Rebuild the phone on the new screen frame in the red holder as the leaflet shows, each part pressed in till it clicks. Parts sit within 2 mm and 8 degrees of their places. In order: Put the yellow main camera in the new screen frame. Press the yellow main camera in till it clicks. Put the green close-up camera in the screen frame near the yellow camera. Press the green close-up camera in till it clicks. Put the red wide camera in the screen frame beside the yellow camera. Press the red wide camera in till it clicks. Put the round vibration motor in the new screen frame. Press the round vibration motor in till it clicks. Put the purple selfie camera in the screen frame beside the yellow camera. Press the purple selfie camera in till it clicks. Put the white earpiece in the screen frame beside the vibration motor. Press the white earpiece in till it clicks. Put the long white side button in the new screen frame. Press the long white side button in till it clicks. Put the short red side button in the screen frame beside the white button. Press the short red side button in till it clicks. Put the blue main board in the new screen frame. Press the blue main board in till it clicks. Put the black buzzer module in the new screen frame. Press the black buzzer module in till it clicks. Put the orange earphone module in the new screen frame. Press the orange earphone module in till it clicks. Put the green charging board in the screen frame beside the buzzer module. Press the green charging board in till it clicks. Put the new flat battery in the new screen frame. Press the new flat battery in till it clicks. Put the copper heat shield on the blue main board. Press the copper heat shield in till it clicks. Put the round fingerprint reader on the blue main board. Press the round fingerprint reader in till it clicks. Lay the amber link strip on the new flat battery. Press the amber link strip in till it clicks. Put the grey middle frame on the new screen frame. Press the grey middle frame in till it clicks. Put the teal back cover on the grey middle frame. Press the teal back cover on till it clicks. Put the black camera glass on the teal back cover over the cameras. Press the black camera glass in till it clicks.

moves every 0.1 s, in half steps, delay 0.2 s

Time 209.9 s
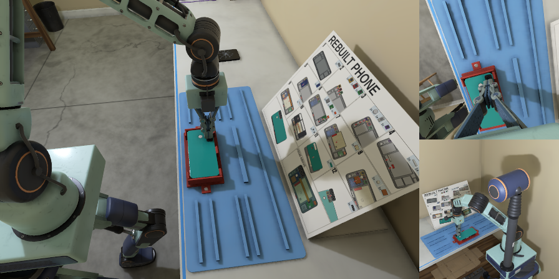C551 R493632365500600500599500512000e415523368

R493444496500500500540e475482484
R485420493500500500540
R475416485500500500540
R464420476500498502532
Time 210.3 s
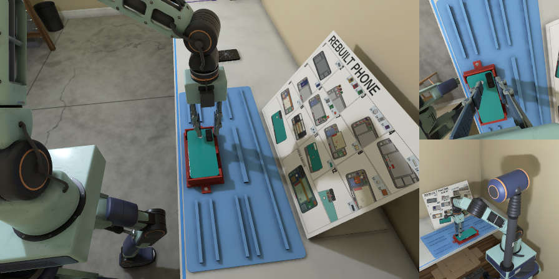C551 R492624364501600500599499512051e409520366

R455426470e445472460
R451436469498500502500
R457454473e448496485
R468470479e462510506
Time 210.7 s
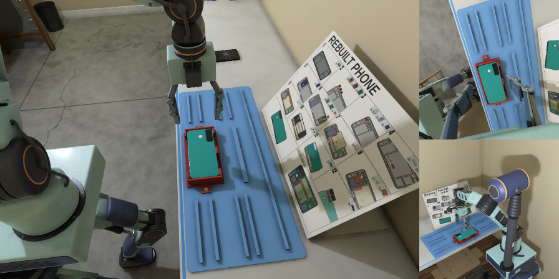C551 R484607359501600500599499512090e397514357

R484486488e479512512
R495494497e494506507
Re501502504
R500500500500500500500
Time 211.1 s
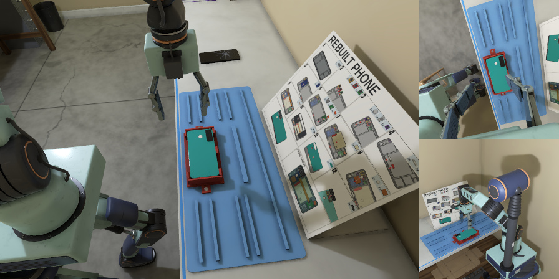C551 R478601356501600500599499512090e392515358

hold
hold
hold
hold
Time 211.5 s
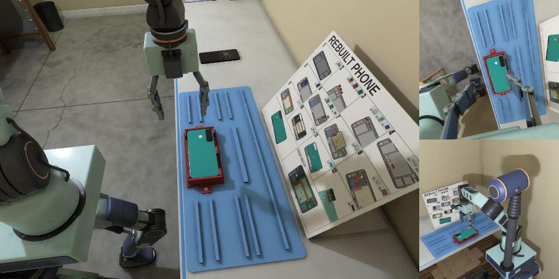C551 R478601356501600500599499512090e392516358

hold
hold
hold
hold
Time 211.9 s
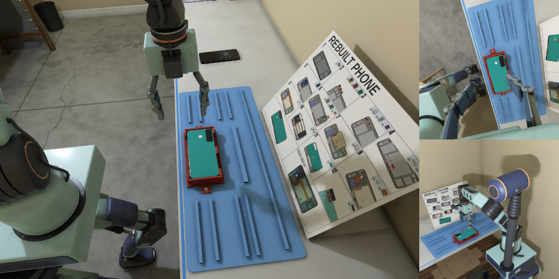C551 R479601356501600500599499512090e392516358

hold
hold
hold
hold
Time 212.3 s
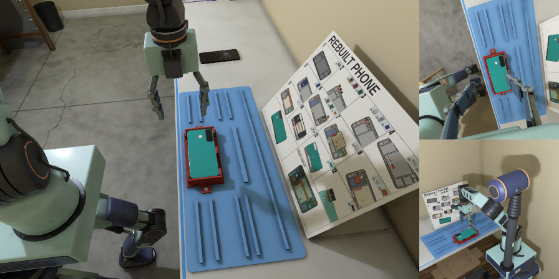C551 R479601356501600500599499512090e392516358

done
